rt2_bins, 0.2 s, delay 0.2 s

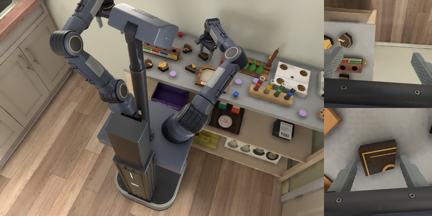R 614 -128 936, 0 0 -100, 53 85 0, 69. L 318 320 1230, 0 0 -100, 0 100 0, 110. Base. Camera -473 -256 2045, 48 18 -86, 37 -93 1

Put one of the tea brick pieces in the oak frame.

0 128 128 128 128 128 128 146 128 128 128 128 128 128 0 128 128 128
